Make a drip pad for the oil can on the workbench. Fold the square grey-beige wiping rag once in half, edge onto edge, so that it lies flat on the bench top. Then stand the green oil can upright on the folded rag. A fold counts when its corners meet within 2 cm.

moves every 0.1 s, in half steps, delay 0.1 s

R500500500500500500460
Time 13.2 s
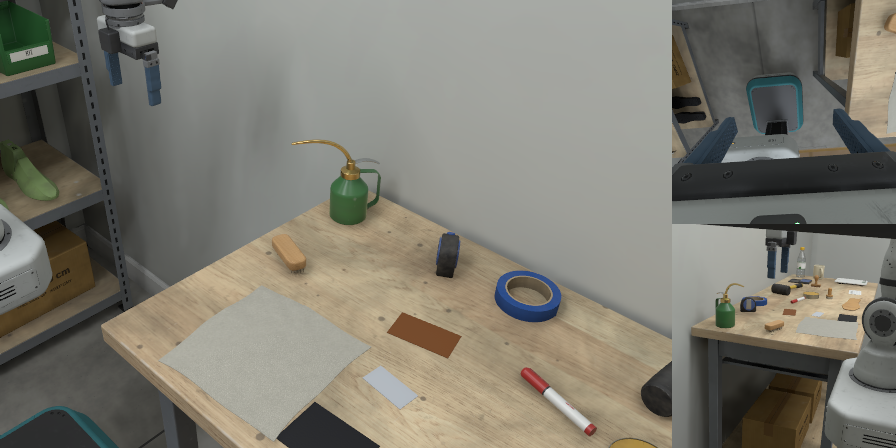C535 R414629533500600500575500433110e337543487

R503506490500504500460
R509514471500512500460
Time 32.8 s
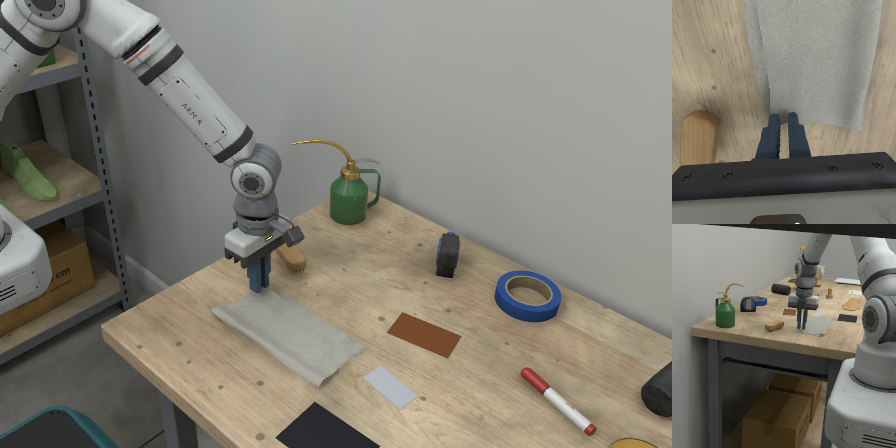C535 R475695477500600500438500422009e410570483

R505512506
R500504502500500500497
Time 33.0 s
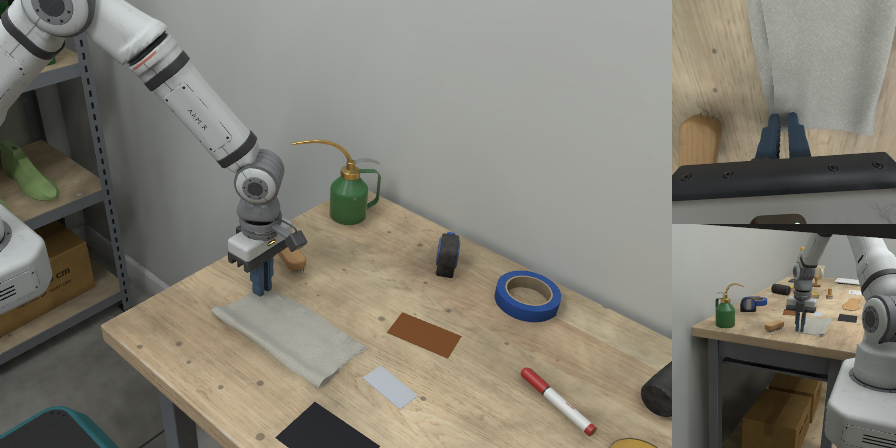C535 R475696478500600500438500422009e411571483

hold
hold
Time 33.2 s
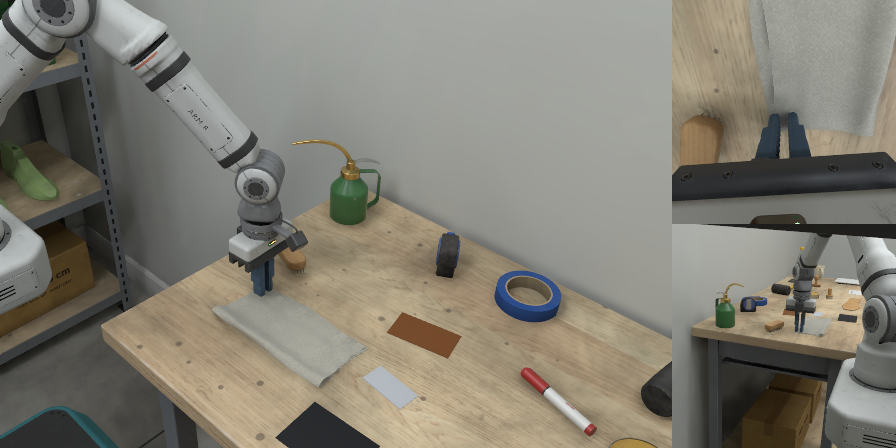C535 R475696478500600500438500422008e411571483

R500504500500500500507
hold
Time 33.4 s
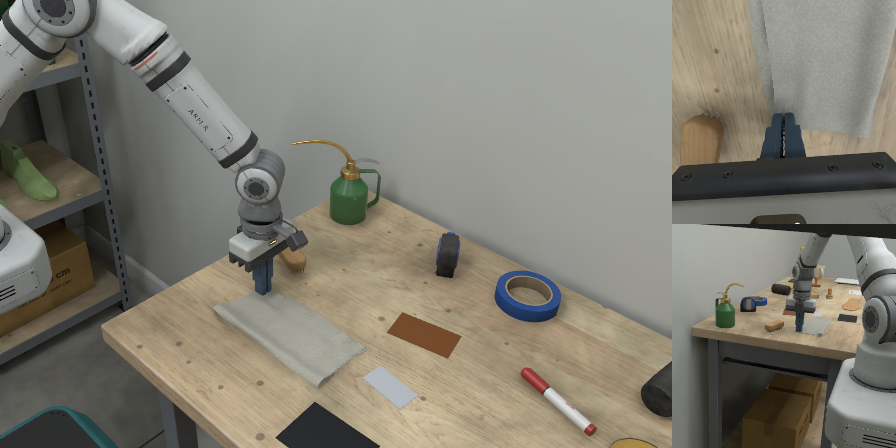C535 R475696478500600500438500422002e411571483

hold
hold
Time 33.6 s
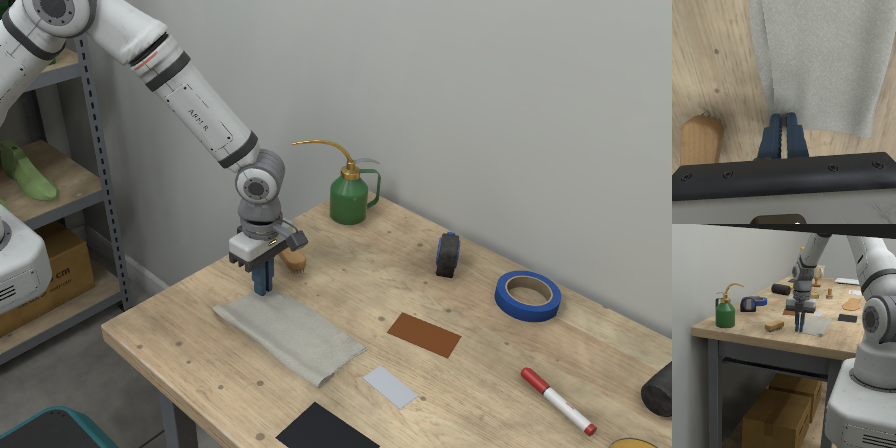C535 R476696478500600500438500422007e411571483

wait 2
R500482500
R496458502
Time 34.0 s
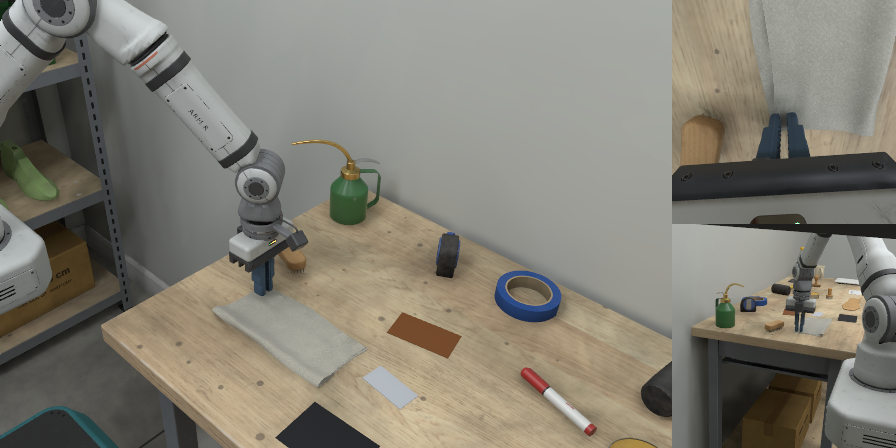C535 R476696478500600500438500422007e411571483

R482436518
R462430536500500500540
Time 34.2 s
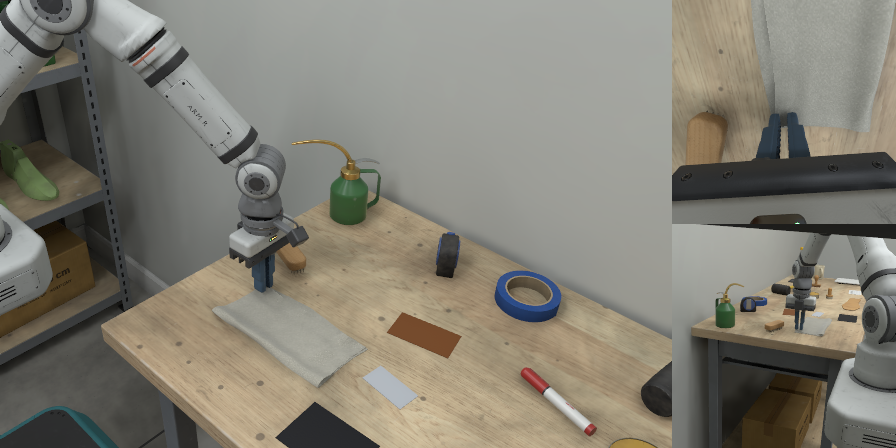C535 R475691479500600500438500422008e406567484

R442440557498500500540
R433454570498500500540
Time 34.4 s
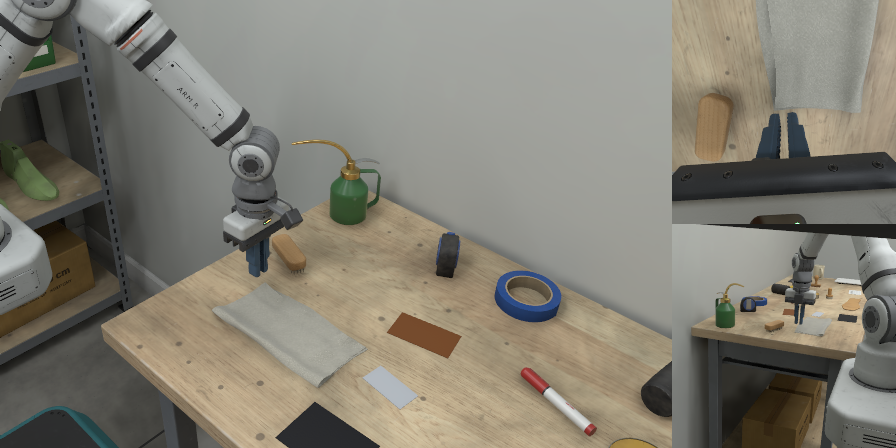C535 R471684483500600500438500422008e400562487

R441464585495498494540
R460468593492496487540
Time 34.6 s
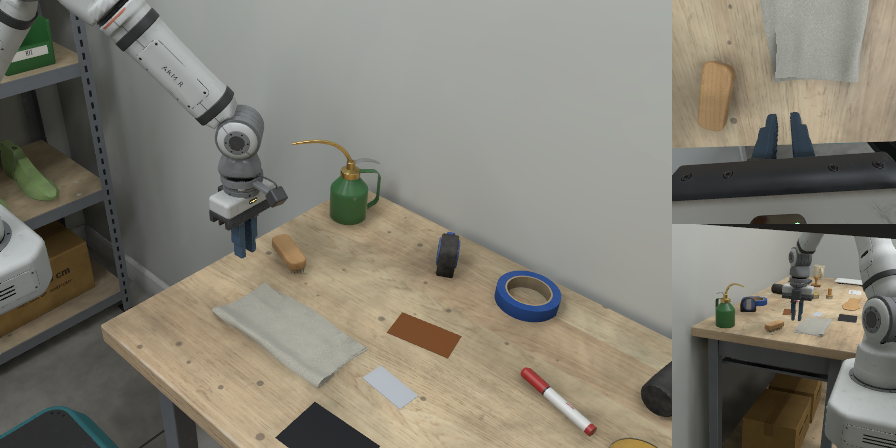C535 R465681489501600499438500422018e396559489

R487472600486494479540
R513478599483494474540
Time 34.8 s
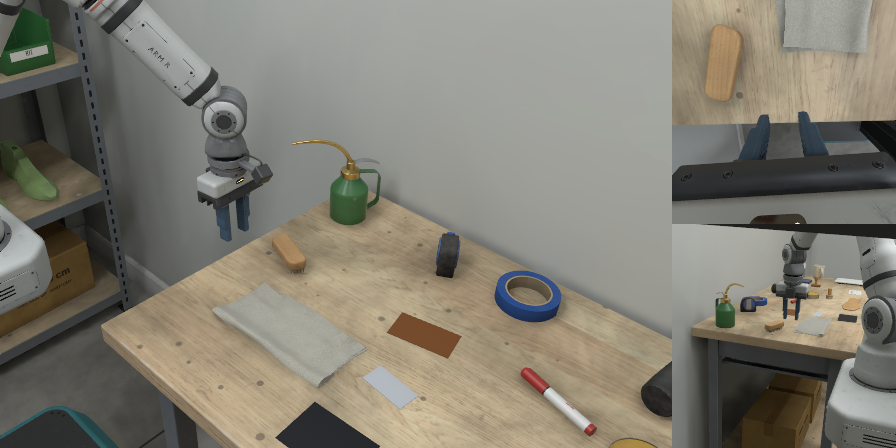C535 R460677500507600496439501421041e388555496

R533484593480494468540
R542486586480494468540
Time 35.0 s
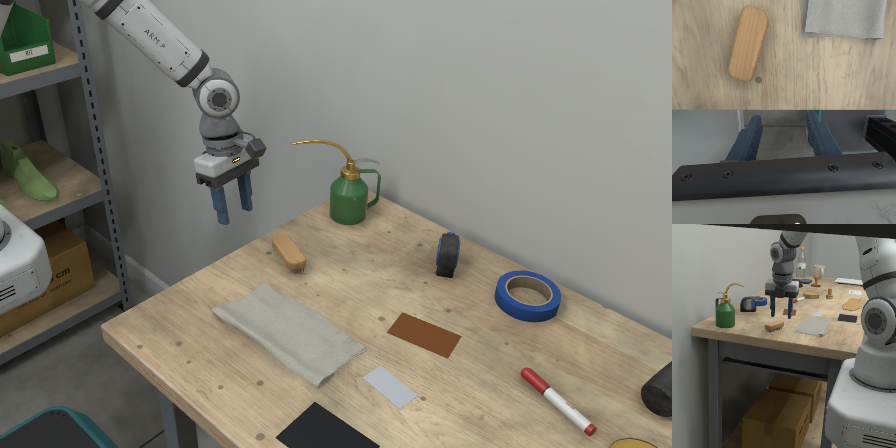C535 R462675511517598489441501419059e386554501

R547488581478494468539
R549488579478494466500
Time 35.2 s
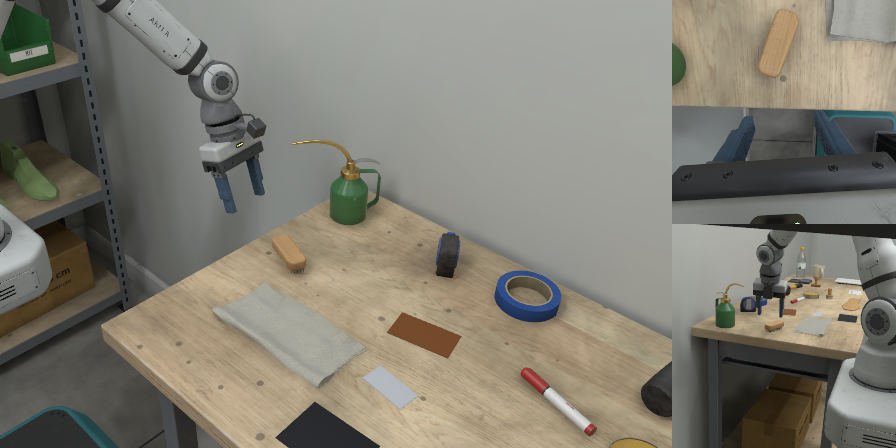C535 R466673519528594482443502418077e386556507

R551488577478492466500
R549486577480492466500
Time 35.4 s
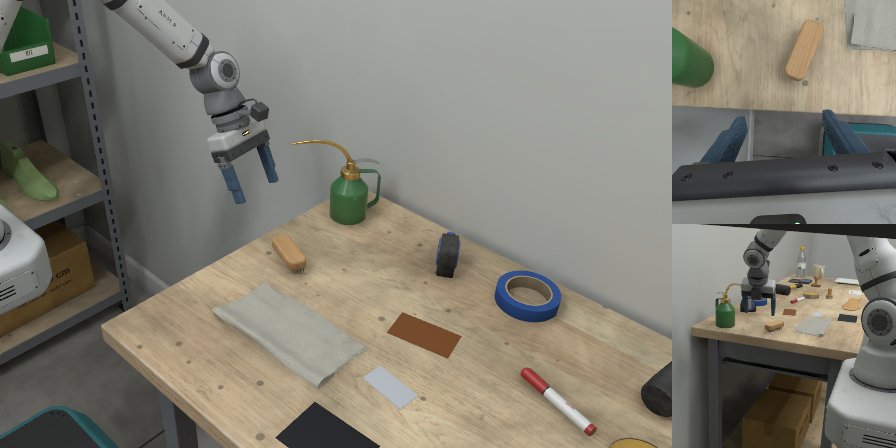C535 R471672527539589476445501417095e388558513

R551486579480492466500
R551486579480492466500
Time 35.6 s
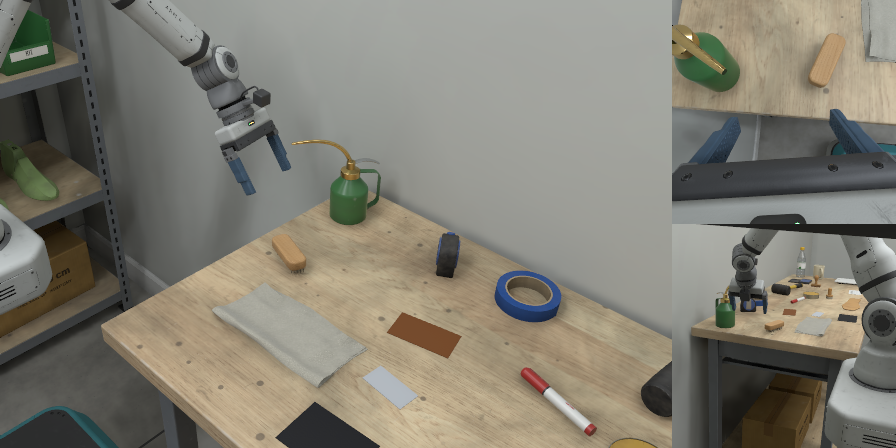C535 R475671533547584472447501415102e388559515

R555488576478492466500
R560494572480494466500
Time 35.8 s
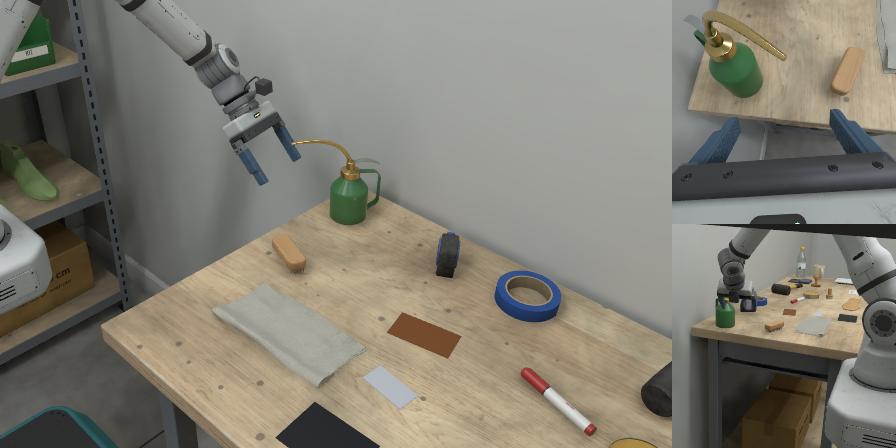C535 R481670543559573467450501413102e392565525

R574510548483494472500
R583524519488496481500
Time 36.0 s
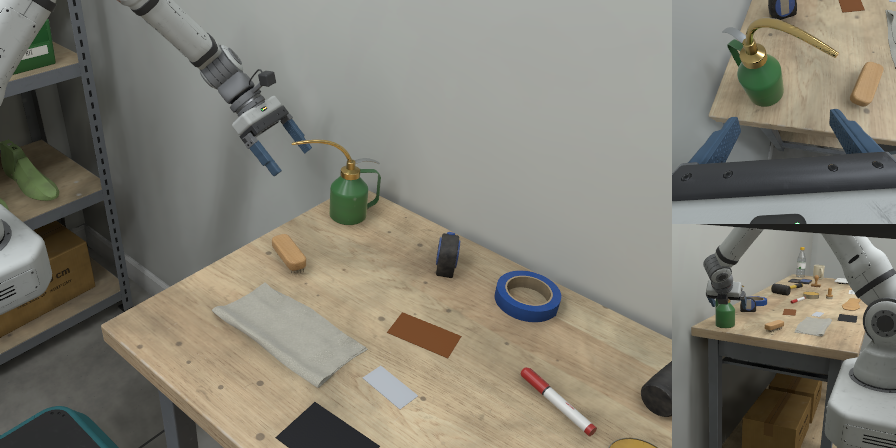C535 R486669548566566464451501413102e393567528

R575532490493498491500
R558528477
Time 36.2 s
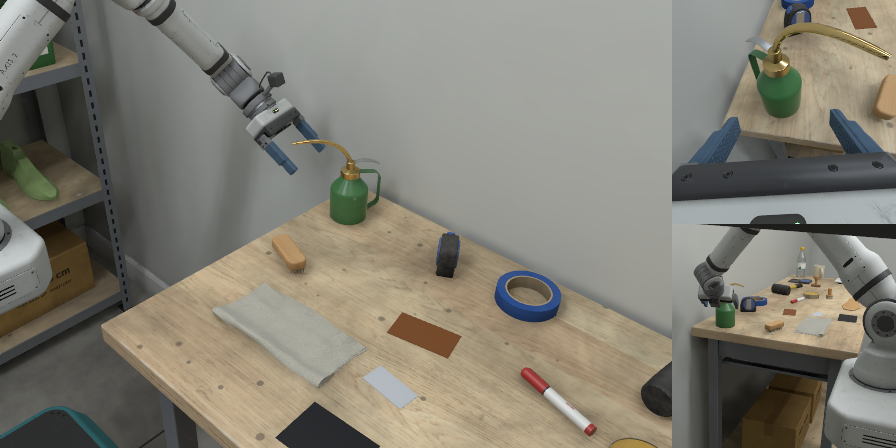C535 R497672551571558461453500412102e401576533

R532518482
hold
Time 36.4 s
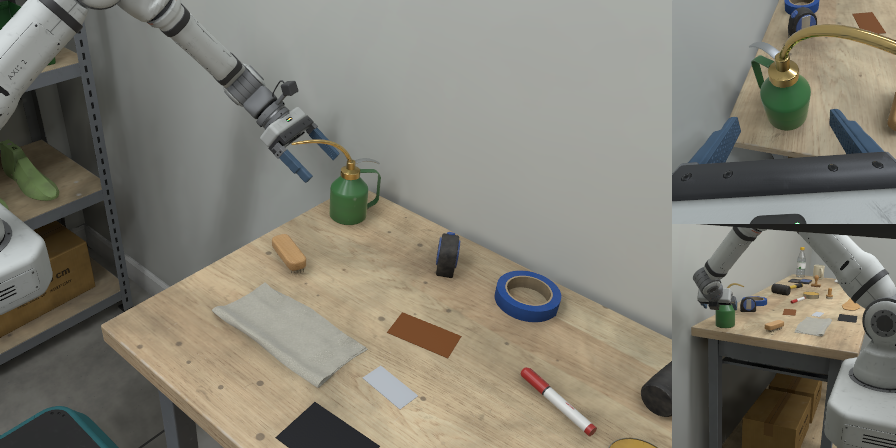C535 R502675549572558461453499412102e404578532

hold
hold
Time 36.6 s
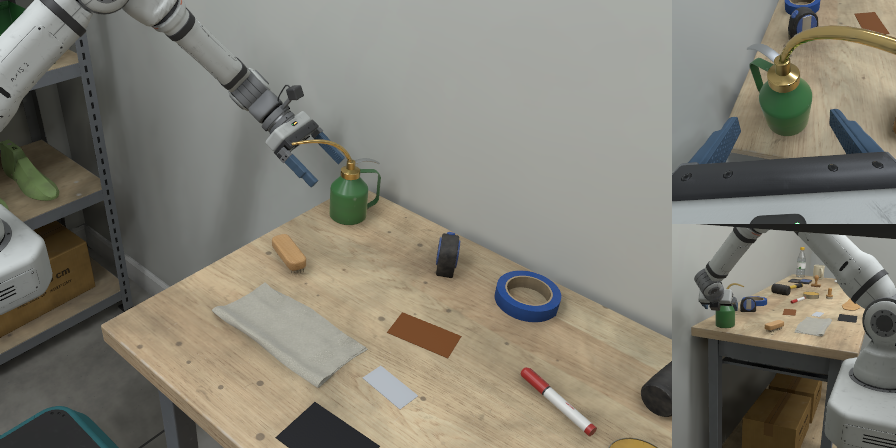C535 R502675549572558461453499412102e404579532

hold
R515514488
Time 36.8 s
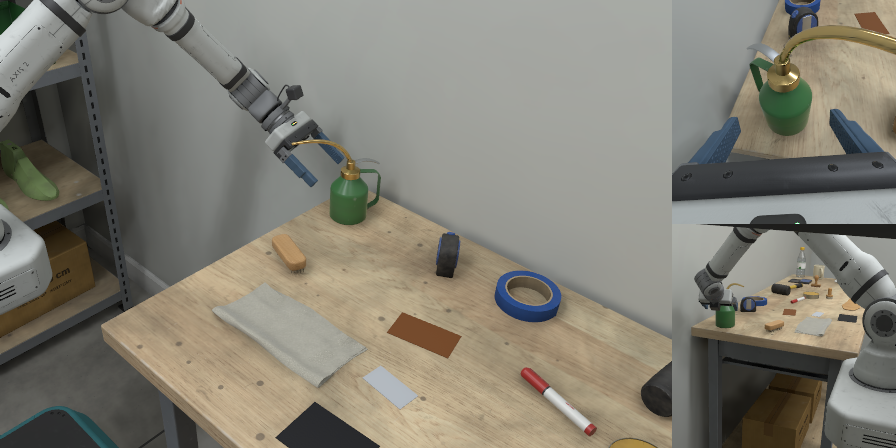C535 R502675549572558461453499412102e404578532

R532526480
R545538473
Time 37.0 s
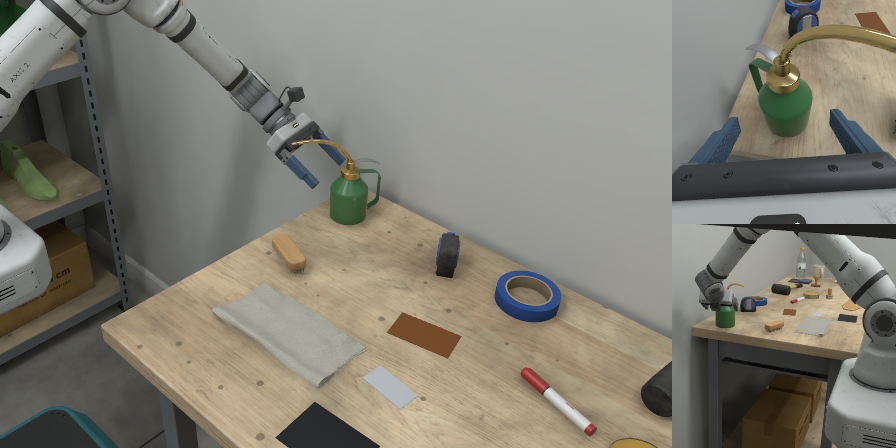C535 R505678547572558461453499412102e407581532

R547538475
R542534475
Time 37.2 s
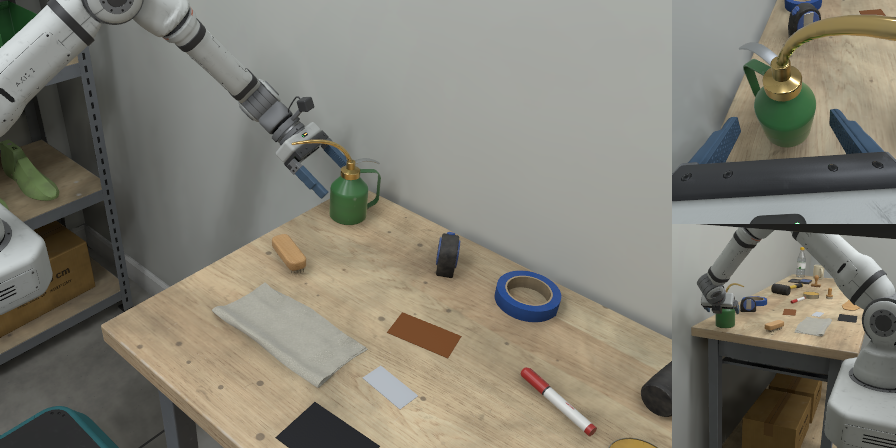C535 R510682544572558461453499412102e410584531

R534528480
R521516488
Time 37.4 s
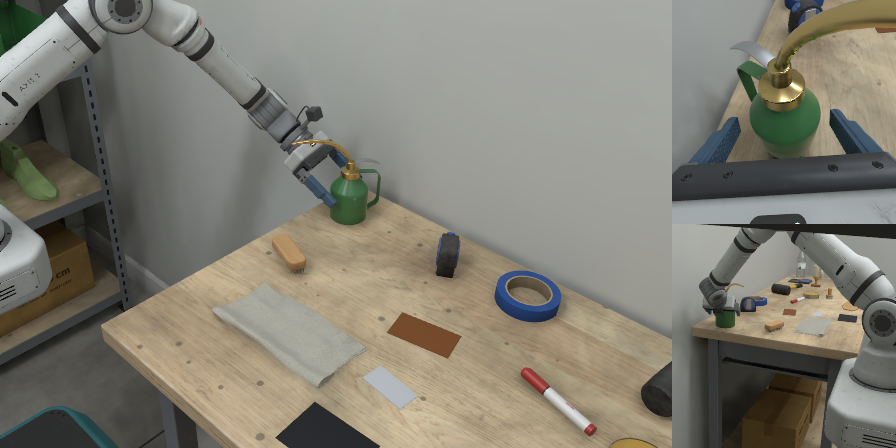C535 R514685542572558461453499412102e413587530

R508506495
hold
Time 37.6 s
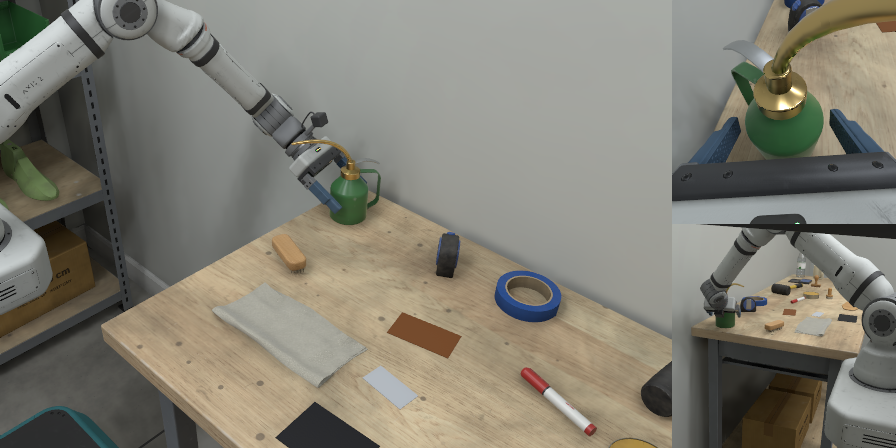C535 R515686541572558461453499412102e414588530

R498500500500500498460
R500500500500500498460
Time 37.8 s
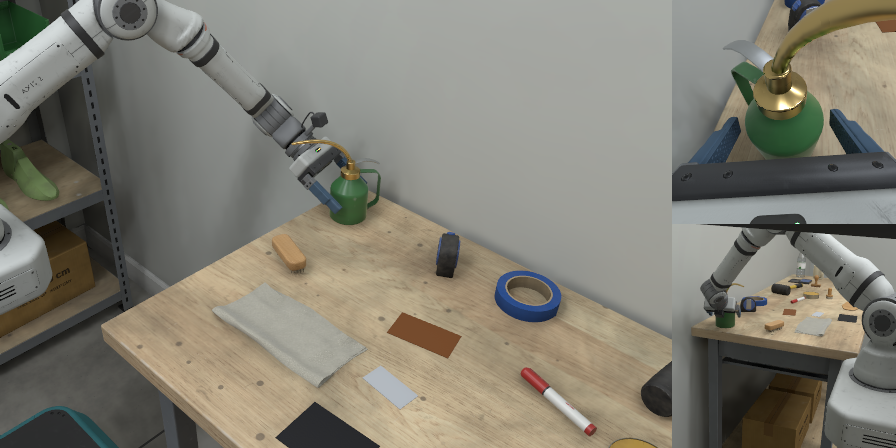C535 R515686541572558461453499412102e414588530

R500500500500500500460
R500498500500500500460
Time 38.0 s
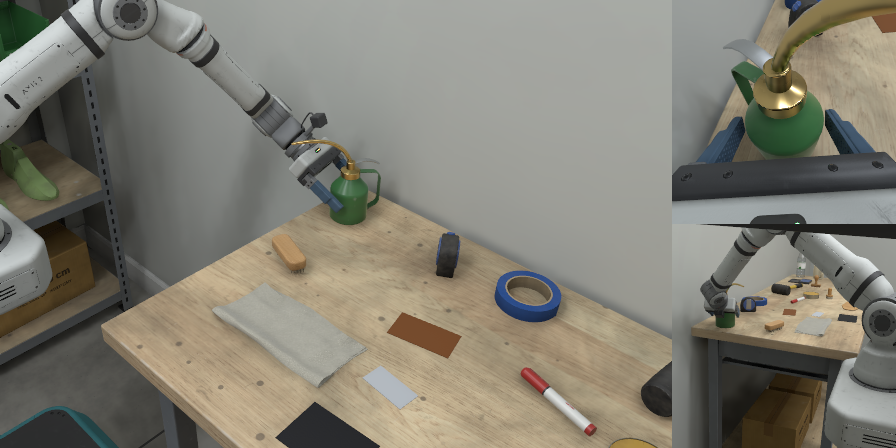C535 R515686541572557461453500412083e414589530

R500498500500500500460
R500498500500500500460
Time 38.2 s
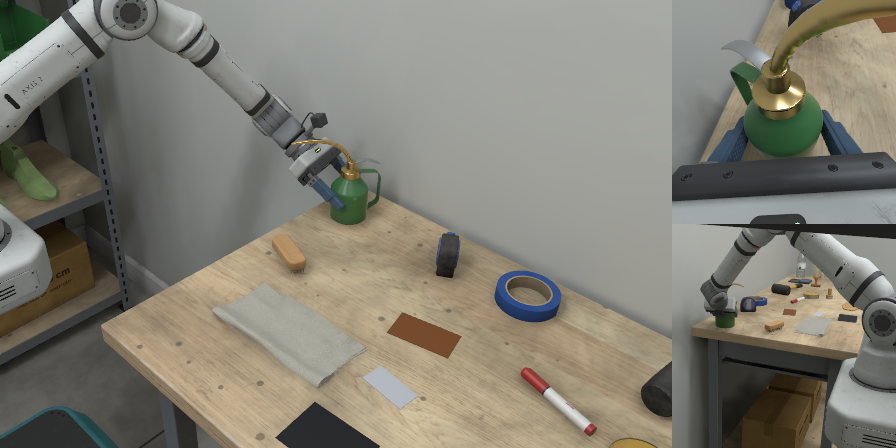C535 R515686541572557461453500412076e414588530

R500498500502500500490
R500498500502500500490
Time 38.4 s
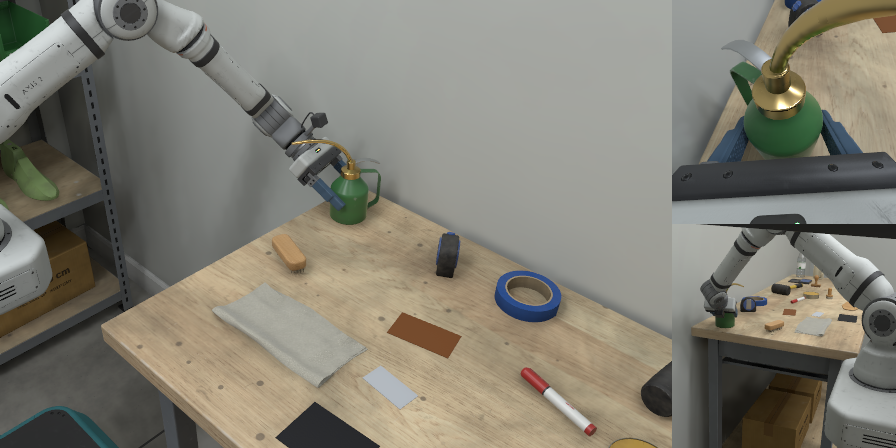C535 R515686541572557461453500412075e414588530

R500498500500500500490
hold
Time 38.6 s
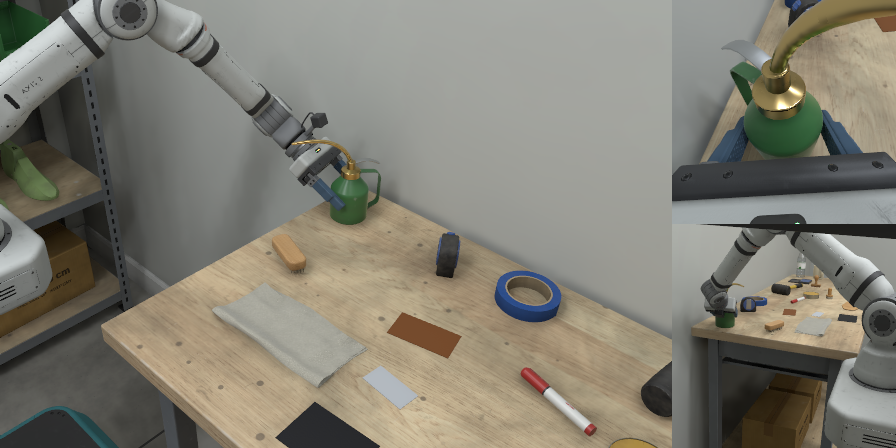C535 R515686541572558461453500412075e414588530

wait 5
R498496500
hold
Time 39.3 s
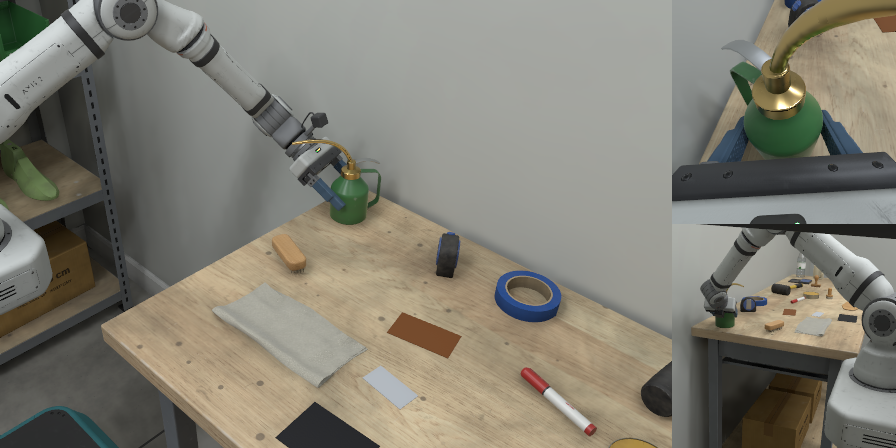C535 R515686541572558461453500412075e414588530

hold
R498480496
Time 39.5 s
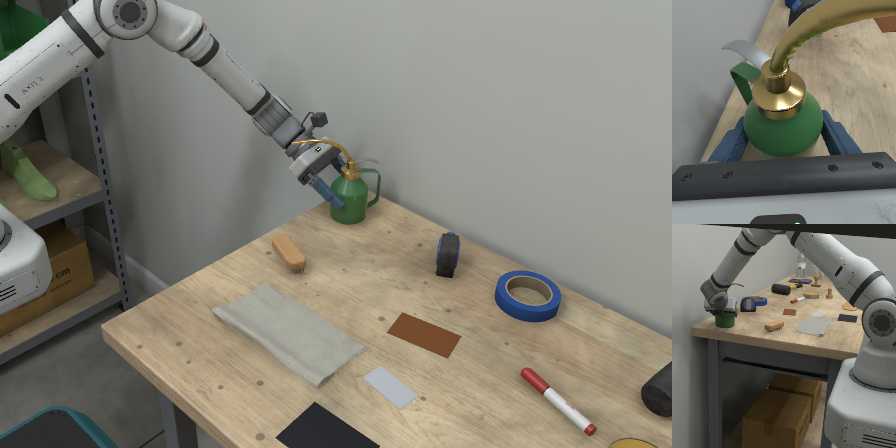C535 R515686541572558461453500412075e414588530

R497460492
R494438479
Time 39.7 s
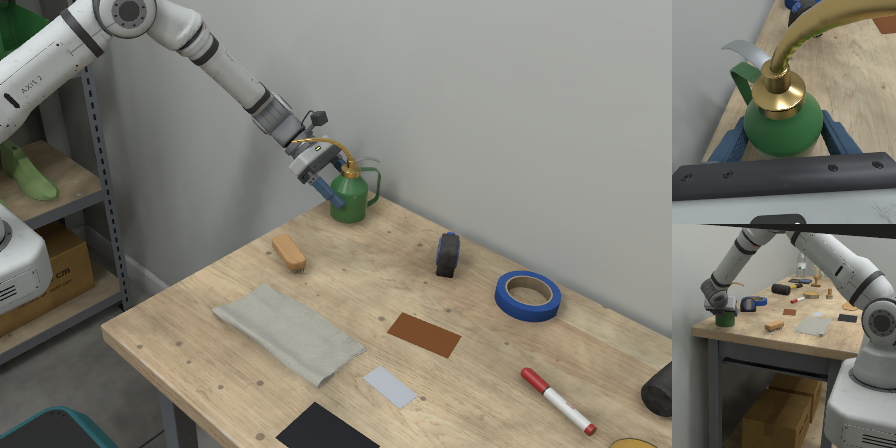C535 R515683541572558461453500412075e413586529

R490432463500502500500
R483446434500506500500
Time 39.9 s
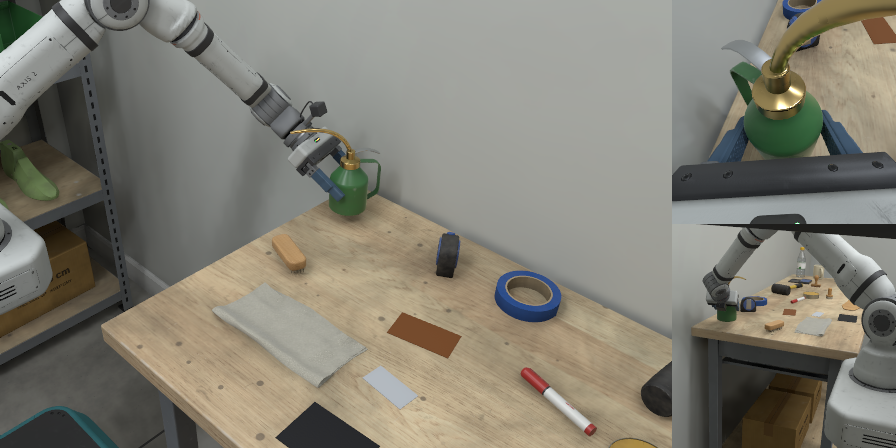C535 R514678539572558461453500412075e412584528

R476468408500508500500
R472486392500510498500
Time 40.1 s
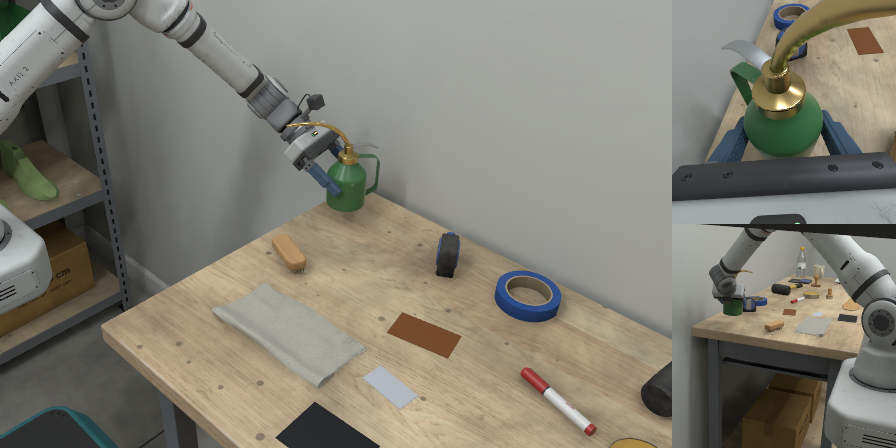C535 R512672529571558460450500413075e408576522

R472492390500510498500
R472496392500510500500
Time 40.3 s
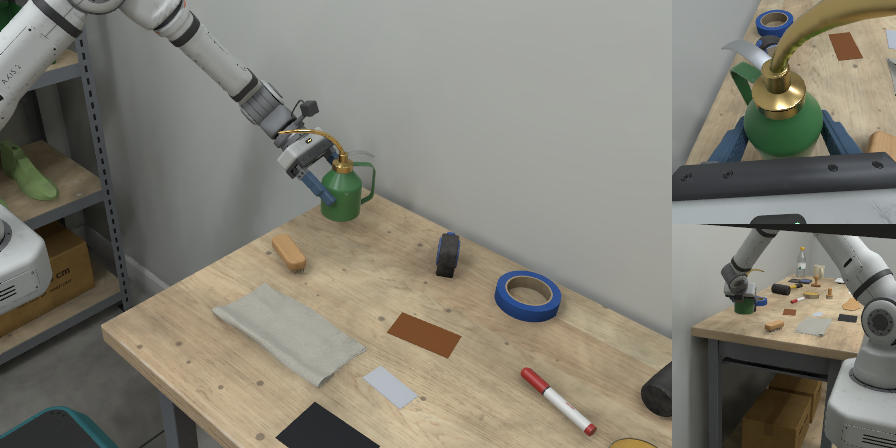C535 R509672518570557457448500415075e407573517

R472498392500510500500
R472498390498510500500
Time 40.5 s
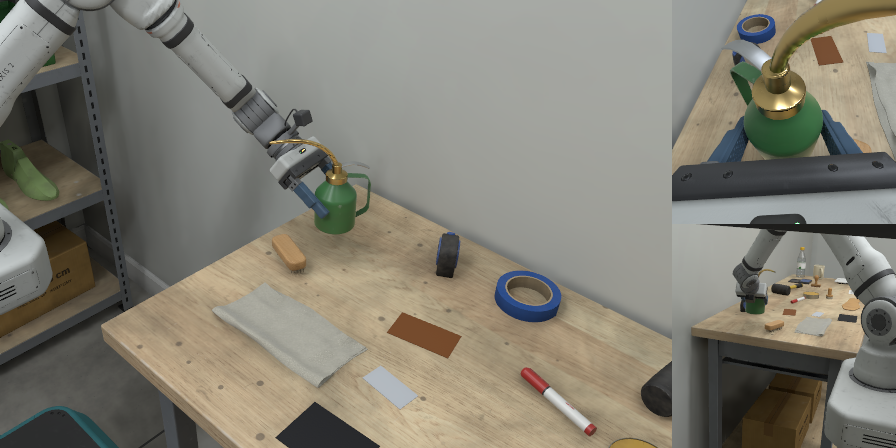C535 R507672509569558456445500416075e406571514

R470498391498510500500
R470496393500510500500
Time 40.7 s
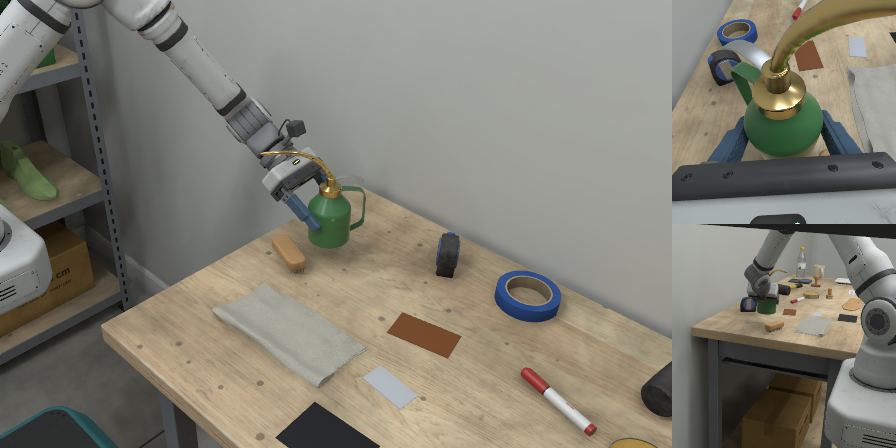C535 R504672498567557453443500418075e406569509

R472496392500510500500
R472496392500510500500
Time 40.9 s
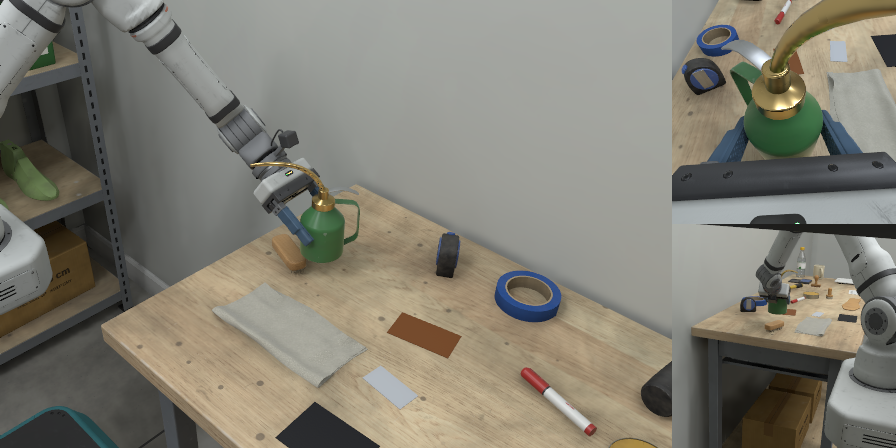C535 R501672487565558451440500420075e405567504

R472498392500510500500
R470498393500510498500
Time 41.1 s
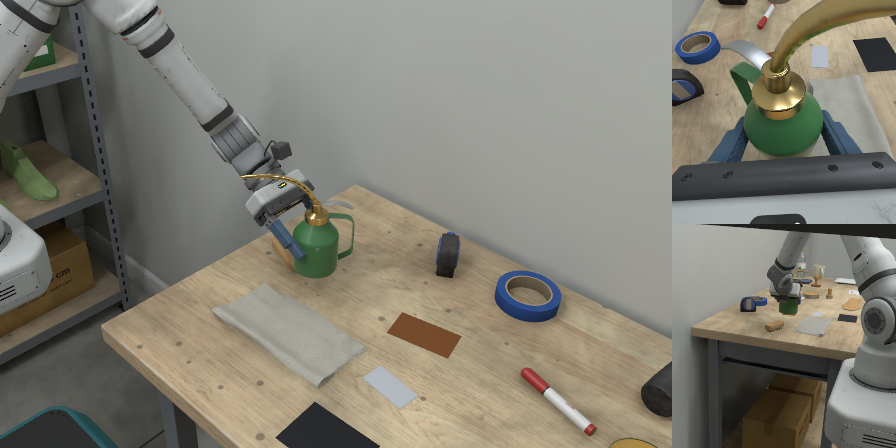C535 R498672474563558448437500423075e403565496

R470502395498510500500
R475512406498508500500
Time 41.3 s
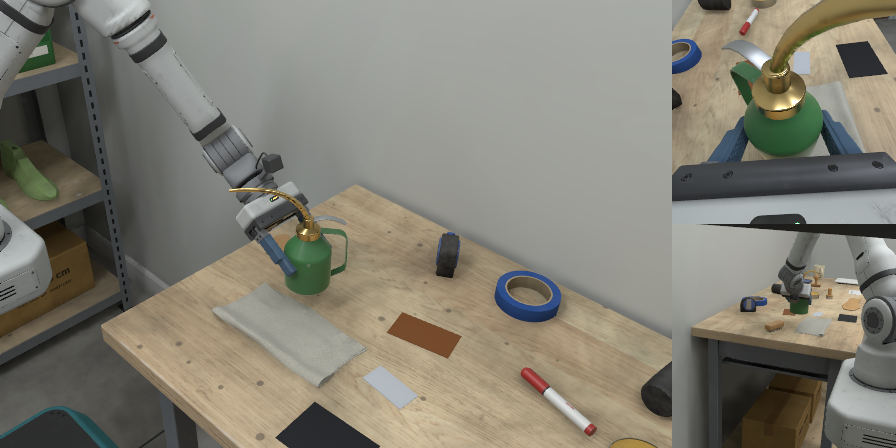C535 R495672465562558447435500424075e403564494

R479524424500506500500
R487532451
